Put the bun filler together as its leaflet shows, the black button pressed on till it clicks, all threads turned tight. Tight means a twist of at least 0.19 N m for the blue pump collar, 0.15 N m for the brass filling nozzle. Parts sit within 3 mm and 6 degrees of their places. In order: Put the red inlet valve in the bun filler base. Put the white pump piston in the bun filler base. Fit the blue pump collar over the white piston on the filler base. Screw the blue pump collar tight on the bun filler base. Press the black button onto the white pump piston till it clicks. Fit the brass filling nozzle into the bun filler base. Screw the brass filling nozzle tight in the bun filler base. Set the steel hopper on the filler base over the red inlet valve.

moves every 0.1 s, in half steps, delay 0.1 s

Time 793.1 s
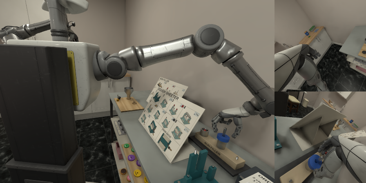C517 R611582379501600500425500567057t513514634i526588635m507588636r489543571e566479380 L365487531500600500492500400104t509510633i525388635m507387635r489387631e291477469

R490440526500466502500
R483454547500472500500
R474468568500482500500e484468490
R467480583
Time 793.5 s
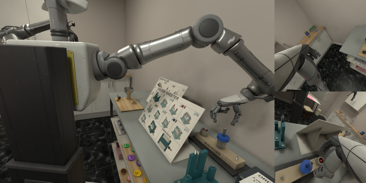C517 R609569385501600500411501546057t513514634i526588635m507588636r489543571e563471380 L365487531500600500492500400104t509510633i525388635m507387635r489387631e291477469

R465488590502498502500
R462494594
R461498598
R461500600
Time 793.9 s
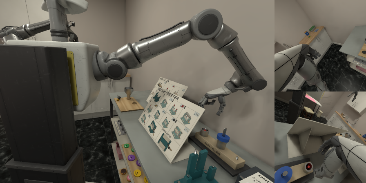C517 R602567404500600499410501543057t513514634i526588635m507588636r489543571e561467379 L365487531500600500492500400104t509510633i525388635m507387635r489387631e291477469

R460504602
R457504599
R455502598
R451502596
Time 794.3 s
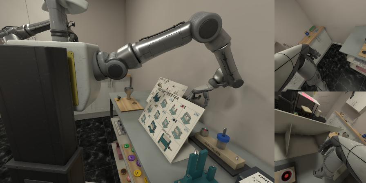C517 R594568426500600499410500543057t513514634i526588635m507588636r489543571e561467380 L365487531500600500492500400104t509510633i525388635m507387635r489387631e291477469

R448502595
R446500594
R444500592
R443500589
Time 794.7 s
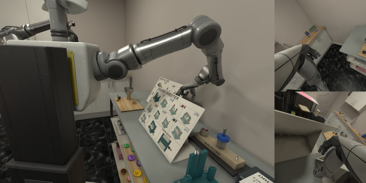C517 R583569447500600499410500543057t513514634i526588635m507588636r489543571e564472383 L365487531500600500492500400104t509510633i525388635m507387635r489387631e291477469

R438500590
R437500588
R435498588
R433498585
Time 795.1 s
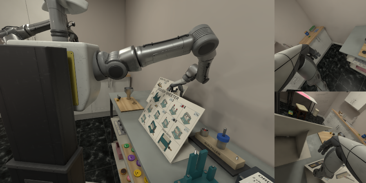C517 R570569467500600499410500543057t513514634i526588635m507588636r489543571e567480389 L365487531500600500492500400104t509510633i525388635m507387635r489387631e291477469

R431496585
R429496584e508544553
R430496582
R428496582502502500500
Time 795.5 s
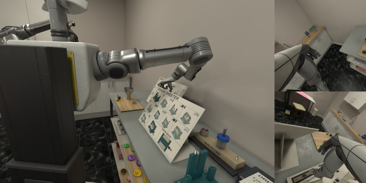C517 R556569486500600499410500543057t513514634i526588635m507588636r489543571e570490399 L365487531500600500492500400104t509510633i525388635m507387635r489387631e291477469

R426496580502504500500
R423496577502504500500
R421496576502504500500
R421494574502506498500
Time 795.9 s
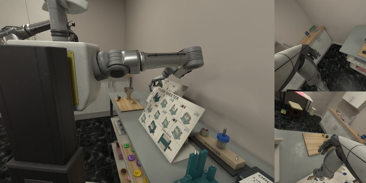C517 R540569503500600500411500545057t513514634i526588635m507588636r489543571e569499413 L365487531500600500492500400104t509510633i525388635m507387635r489387631e291477469

R421494574500506498500
R418494571502504500500
R416494569502504500500
R415492567502506500500
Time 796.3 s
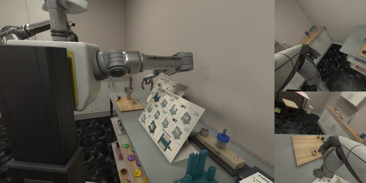C517 R523569520500600500412500548057t513514634i526588635m507588636r489543571e565504429 L365487531500600500492500400104t509510633i525388635m507387635r489387631e291477469

R413492566502506500500
R412492562502504500500
R410492559502504500500
R407490557502506500500
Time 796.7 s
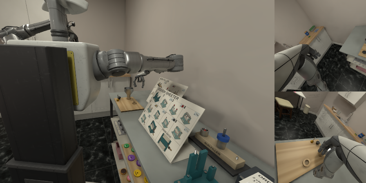C517 R505568535500600500414500551057t513514634i526588635m507588636r489543571e557507445 L365487531500600500492500400104t509510633i525388635m507387635r489387631e291477469

R407490557502506498500
R405494554502504498500
R406500552500504500500
R406510550502506500500
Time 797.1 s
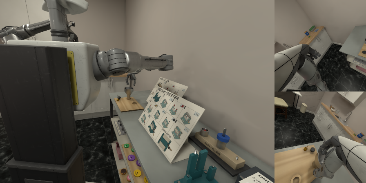C517 R485567548500600500416500554057t513514634i526588635m507588636r489543571e546508461 L365487531500600500492500400104t509510633i525388635m507387635r489387631e291477469

R409524549502506500500
R418542545502504500500
R427562541502504500500
R444580530502506500500
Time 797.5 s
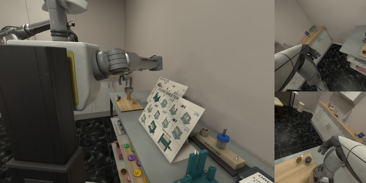C517 R465572559500600499418500557057t513514634i526588635m507588636r489543571e531511474 L364487531500600500492500400104t509510633i525388635m507387635r489387631e291477469

R463588520502506500500
R482584508
R494570501502502498500
R500550498
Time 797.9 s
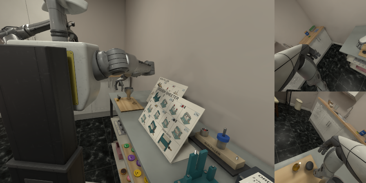C517 R456589564500600499420500560057t513514634i526588635m507588636r489543571e520521479 L364487531500600500492500400104t509510633i525388635m507387635r489387631e291477469

R501528496502502500500
R501512496
hold
hold
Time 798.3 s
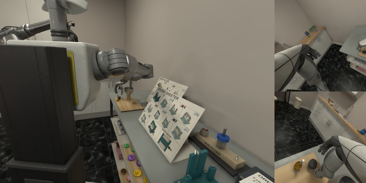C517 R456597564500600500421500561057t513514634i526588635m507588636r489543571e519526479 L364487531500600500492500400104t509510633i525388635m506387635r489387631e291477469

hold
hold
R503498497
R505498497
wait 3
